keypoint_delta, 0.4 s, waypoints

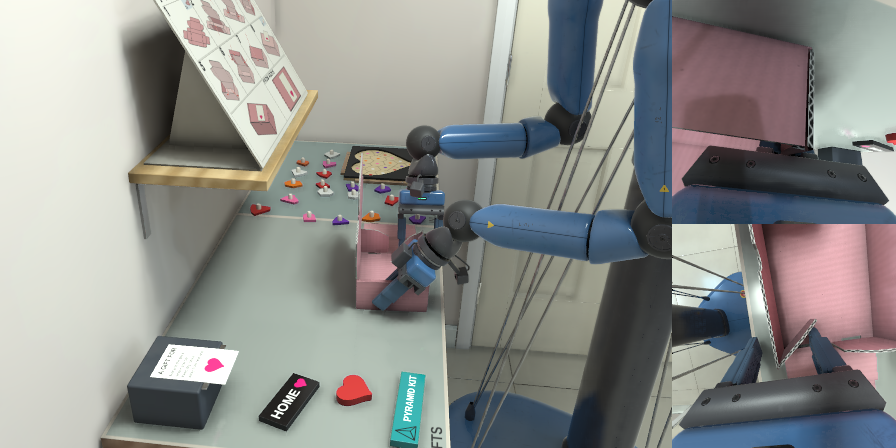R 186 672 1174, -2 94 -33, -100 0 7, 66. L 92 679 984, -63 78 4, -7 0 -100, 13. Base. Camera 704, 0 47 88, 100 -1 0

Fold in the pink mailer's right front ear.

R503500489434500504566500495 L499503500503502512502502487 B500500500
